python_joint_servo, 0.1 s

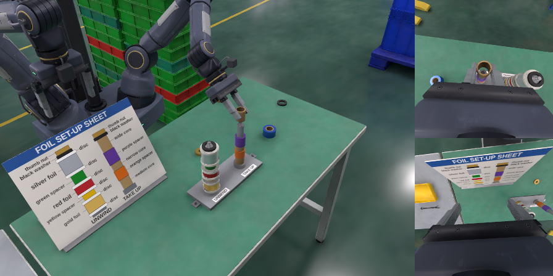R joints 5 2 21 83 -20 101 14, 372 -246 1215, 0 0 -100, 0 100 0, 110. L joints 30 33 55 105 86 -48 72, 588 179 1042, 71 3 -71, 4 -100 0, 30. Torso joints 513. Base. Camera 1154 -540 1699, -55 54 -64, 73 68 -4
right.servo_j([0.082, 0.034, 0.369, 1.446, -0.353, 1.755, 0.240])
right.gripper.move(0.110)
left.servo_j([0.520, 0.584, 0.968, 1.841, 1.507, -0.842, 1.263])
left.gripper.move(0.030)
torso.move(0.513)
base.move(0.000, 0.000, 0.000)

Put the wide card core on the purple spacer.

left.servo_j([0.518, 0.603, 0.948, 1.854, 1.465, -0.830, 1.297])
left.gripper.move(0.028)
